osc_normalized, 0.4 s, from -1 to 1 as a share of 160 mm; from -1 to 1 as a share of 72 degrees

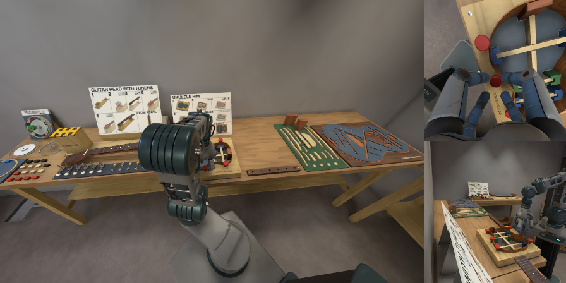R 389 -132 106, 1 -1 -100, 1 -100 1, 41, tips 0 -30 157, 31 0 158, 0 30 157, -30 0 157. Base. Head -37 43. Camera 6 113 694, 58 -44 -68, -61 -80 0

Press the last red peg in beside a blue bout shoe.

[0.280, -0.039, 0.282, 0.000, 0.000, 0.000, 0.49, 0.000, 0.000, 0.000, 0.000, 0.000, 0.000, 0.000, 0.000, 0.000, 0.003, 0.000, 0.006, 0.000, 0.000, 0.000, 0.000, 0.000]
